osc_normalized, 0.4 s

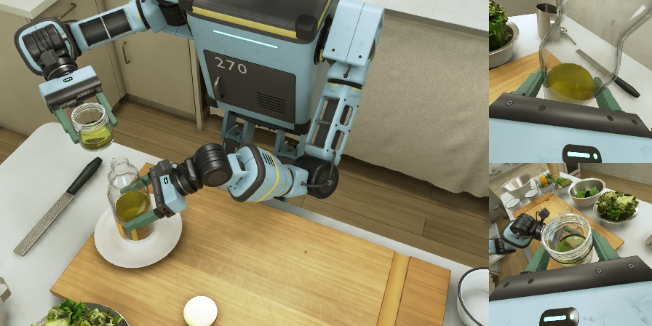R 531 -158 1245, 46 77 -44, 86 -51 0, 71. L 584 -75 1085, 58 -71 -40, -78 -63 -2, 84. Camera 1013 374 1910, -60 -25 -76, -40 92 1

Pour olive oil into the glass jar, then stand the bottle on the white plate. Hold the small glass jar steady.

[0.000, 0.000, 0.000, 0.000, 0.000, 0.000, -0.12, -0.004, 0.000, -0.066, 0.000, 0.000, 0.000, -0.34]
